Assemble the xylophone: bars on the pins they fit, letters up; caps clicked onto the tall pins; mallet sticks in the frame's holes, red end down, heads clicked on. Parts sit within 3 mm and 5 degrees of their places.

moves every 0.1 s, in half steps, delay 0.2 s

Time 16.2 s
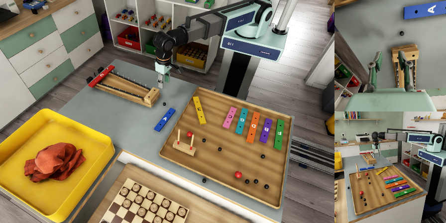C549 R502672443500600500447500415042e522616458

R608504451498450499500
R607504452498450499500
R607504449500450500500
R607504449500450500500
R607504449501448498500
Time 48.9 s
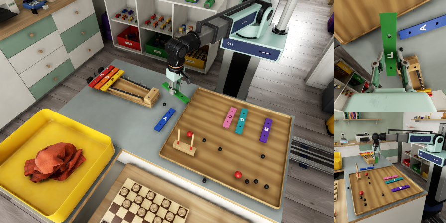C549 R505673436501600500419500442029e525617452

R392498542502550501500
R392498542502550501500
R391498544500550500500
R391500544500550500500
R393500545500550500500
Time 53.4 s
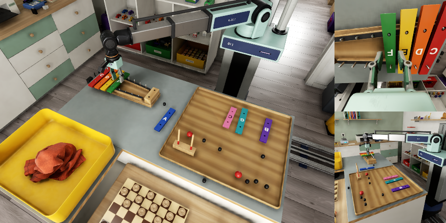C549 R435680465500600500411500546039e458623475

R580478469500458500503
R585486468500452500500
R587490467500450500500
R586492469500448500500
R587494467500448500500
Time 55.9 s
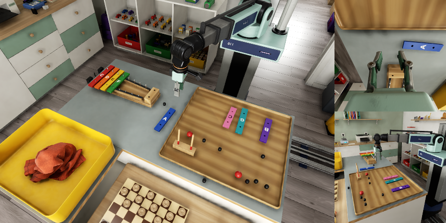C549 R522674431500600500469500405042e537618450

R587502467501450498500
R587502467501450498500
R587502467500448500500
R586502469498448499500
R586502469498450499500
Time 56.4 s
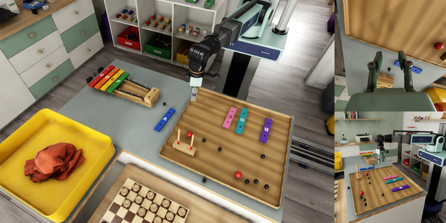C549 R537674425500600501501501400042e552618445

R587502467498450499500
R587502467500450500500
R587504467500448500500
R587504467500448500500
R586506466501448498500
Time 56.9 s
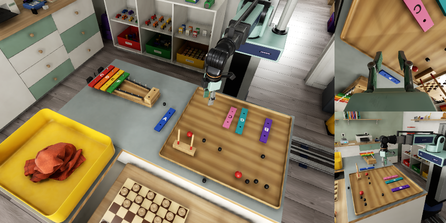C549 R557675418499600500539500408042e567619440

R586506466500450497500
R586506466500450497500
R587506467498450499500
R587508467500448500500
R587510467500448500500
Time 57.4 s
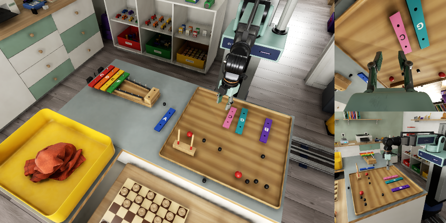C549 R574676411500600500569500427042e581620434

R585512468500450500500
R579516471498454499500
R571518475498460499500
R556522481498472499500
R540522485500484500500
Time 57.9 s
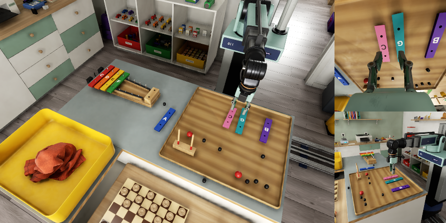C549 R588678405500600500587500451042e595622429

R523516490
hold
hold
hold
hold
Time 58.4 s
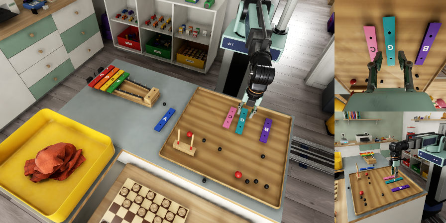C549 R594681403500600500590500457042e599624427

R499518502
R499536502
R499552502
R500554500
R500546500
R500536500
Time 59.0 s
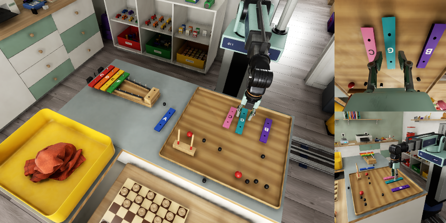C549 R593689403500600500590500457042e599630428

hold
hold
hold
R500500500500500500460
R500500500500500500460
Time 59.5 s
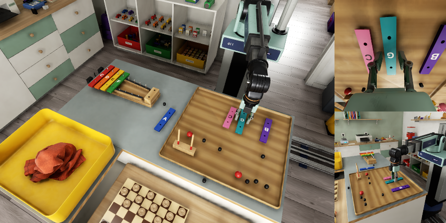C549 R593693403500600500590500457042e599634428

R500500500500500500460
hold
hold
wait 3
R500486500
R497470500
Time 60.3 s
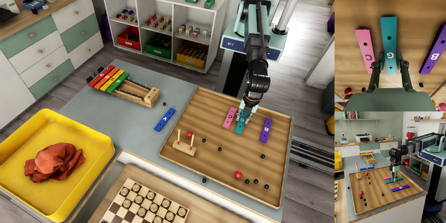C549 R593693403500600500590500457029e599634428

R484452508500508500500
R466444514501520498500
R448448520500532500500
R434456525500542500500
R428466527500548500500
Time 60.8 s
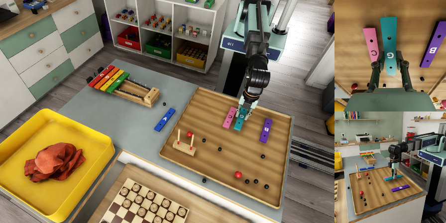C549 R589684405500600500587500450029e595627429

R421474529500550500500
R421480529500550500500
R420482531500550500500
R420484531502550501500
R418486529502550501500
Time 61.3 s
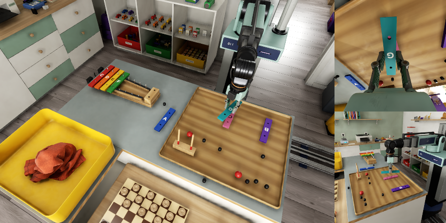C549 R573678411501600500562499422029e583622434

R418488529502550501500
R418488529500550500500
R420490531500550500500
R418490532500550500500
R417492531502550501500
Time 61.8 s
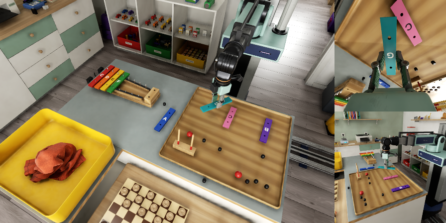C549 R558676417501600500535500406029e569620439

R417492531502550501500
R418492529500552503500
R420492531499552502500
R420494531499550502500
R418494529500550500500
